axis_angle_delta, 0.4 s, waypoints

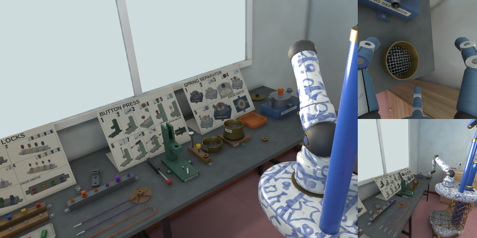R 390 -564 98, 43 -69 -58, -59 -70 40, 141, tips 0 -79 146, 68 39 147, -68 40 146. Base. Camera -285 768 828, 72 -50 -47, -61 -78 -11

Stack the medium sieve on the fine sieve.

position: 1.2 -1.8 -1.6; rotation: 0.12 0.28 0.95 0.9; gripper: 13.4; thumb: 0.0 0.4 0.0; index: -0.1 0.0 0.0; middle: 0.2 -0.1 0.0
